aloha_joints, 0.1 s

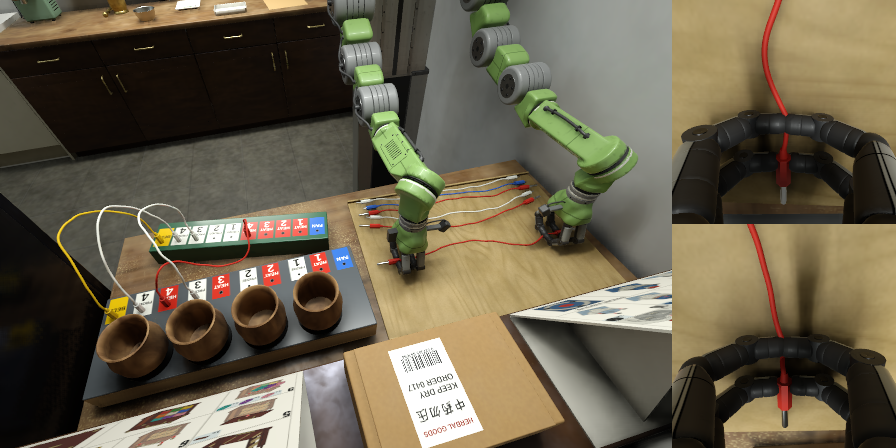R joints 0 43 23 29 38 -116 39, 674 -193 866, 0 0 -100, 100 0 0, 0, tips 19 -4 128, 18 4 129, -18 11 128, -18 -11 128. L joints 1 45 22 26 38 -114 38, 677 205 866, 0 -1 -100, -100 -3 0, 0, tips 18 5 128, 18 -4 128, -18 -11 128, -18 11 128. Torso joints 705. Base. Camera 1105 -421 1544, -66 9 -75, 18 98 -4
[0.015, 0.781, 0.386, 0.459, 0.663, -1.990, 0.672, 0.00, 0.018, 0.005, 0.128, 0.018, -0.004, 0.128, -0.018, -0.011, 0.128, -0.018, 0.011, 0.128, -0.009, 0.748, 0.399, 0.506, 0.671, -2.021, 0.677, 0.00, 0.019, -0.004, 0.128, 0.018, 0.004, 0.129, -0.018, 0.011, 0.128, -0.018, -0.011, 0.128, 0.705, 0.000, 0.000, 0.000]

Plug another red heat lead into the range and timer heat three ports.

[0.014, 0.764, 0.449, 0.456, 0.696, -2.051, 0.705, 0.00, 0.018, -0.016, 0.110, 0.018, 0.028, 0.098, -0.018, 0.021, 0.100, -0.018, -0.021, 0.100, -0.010, 0.735, 0.455, 0.504, 0.702, -2.079, 0.710, 0.00, 0.019, 0.017, 0.109, 0.018, -0.028, 0.097, -0.018, -0.022, 0.100, -0.018, 0.021, 0.100, 0.705, 0.000, 0.000, 0.000]
